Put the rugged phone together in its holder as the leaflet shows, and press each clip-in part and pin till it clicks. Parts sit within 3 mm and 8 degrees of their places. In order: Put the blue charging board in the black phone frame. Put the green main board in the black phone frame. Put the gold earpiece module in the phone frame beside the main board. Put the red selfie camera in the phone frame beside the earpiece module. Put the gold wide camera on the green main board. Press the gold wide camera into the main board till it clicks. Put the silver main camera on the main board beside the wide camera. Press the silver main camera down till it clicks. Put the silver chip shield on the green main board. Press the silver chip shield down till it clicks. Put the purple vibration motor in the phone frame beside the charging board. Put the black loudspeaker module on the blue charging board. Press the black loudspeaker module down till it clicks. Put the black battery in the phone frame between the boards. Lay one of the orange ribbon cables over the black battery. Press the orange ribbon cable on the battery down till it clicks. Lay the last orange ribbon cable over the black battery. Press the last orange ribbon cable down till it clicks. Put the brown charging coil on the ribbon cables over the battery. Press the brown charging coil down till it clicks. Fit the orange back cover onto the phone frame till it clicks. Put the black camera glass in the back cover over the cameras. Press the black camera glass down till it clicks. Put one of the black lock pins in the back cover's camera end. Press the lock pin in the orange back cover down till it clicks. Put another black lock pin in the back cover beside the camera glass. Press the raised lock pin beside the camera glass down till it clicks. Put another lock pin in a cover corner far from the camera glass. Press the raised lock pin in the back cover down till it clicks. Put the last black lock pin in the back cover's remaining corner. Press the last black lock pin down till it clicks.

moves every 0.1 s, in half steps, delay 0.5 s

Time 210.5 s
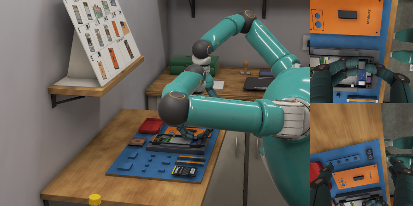C517 R541650711501600501591500459126t500425646i512574647m488574647e590577766 L532663668502600509596500474012t500516629i512486631m488487631e511609590

hold
hold
hold
hold
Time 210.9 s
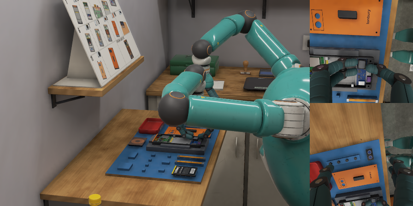C517 R541650711501600501591500459126t500425646i512574647m488574647e590577766 L532663668502600509596500474019t500519629i512483630m488483631e511609590

hold
L499492504499514504500t500508500i500493500m500492500e501488504
L495484509500532506500
L493484515499548508500t500506500i500494500
L493492517499562510500
L492498518500568513500
L492502518500566515500
L493504515498554512500e499500516
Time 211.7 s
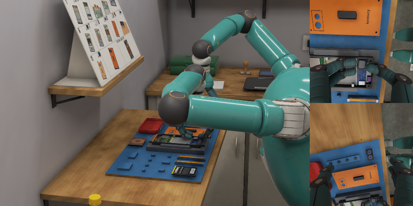C517 R541651711501600501591500459126t500425646i512574647m488574647e590577766 L532661668501600508593503463029t500524629i512478631m488477631e511607591

L494508511498540508500e500498513
L498508508499522504500
L499506502
L501510498
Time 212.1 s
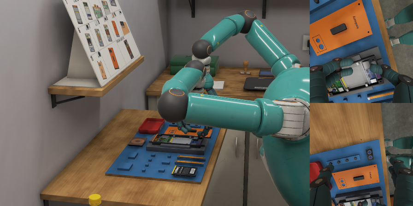C517 R541651711501600501591500459126t500425646i512574647m488574647e590577766 L530660672496600509565509424034t500526629i512475631m488475631e510608595

L501514498500500500500
L501516498
L501520498
L500522500t500502503
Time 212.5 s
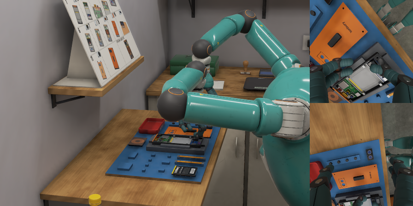C517 R541650711501600501591500459126t500425646i512574647m488574647e590577766 L529662674494599509549510413034t500526629i512475631m488475631e510609597

L498522499
L497520501t500503506
Lt500504507
Lt500505507
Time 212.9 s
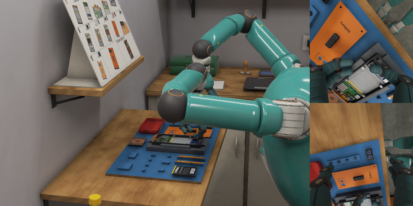C517 R541650711501600501591500459126t500425646i512574647m488574647e590577766 L529663673494599508548510413032t500524627i512475631m488475631e510609597

L497520501t500505508
Lt500506508
Lt500506509
L497518501t500507509
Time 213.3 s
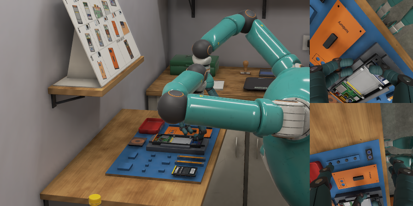C517 R541651711501600501591500459126t500425646i512574647m488574647e589577766 L530664673495600508549509413032t500524626i512475631m488475631e510610597

L497506503t500508509
L497492503502496501500t500514508i500495500m500496499
L497482497502484501500t500520508i500490503m500491503
L498478487503468499500t500520506
L497478478506448495500t500515504
L496480472506432494500t500498498i500498501
